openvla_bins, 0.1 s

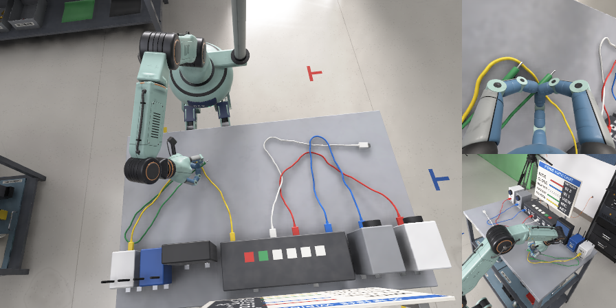R -113 47 986, 50 1 87, 82 30 -48, 1, tips 0 -10 133, 5 3 129, -8 7 133. Base. Camera 948, -7 -39 -92

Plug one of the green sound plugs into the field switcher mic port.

133 125 126 130 137 150 0 128 129 127 127 127 127 130 127 127 128 128 128
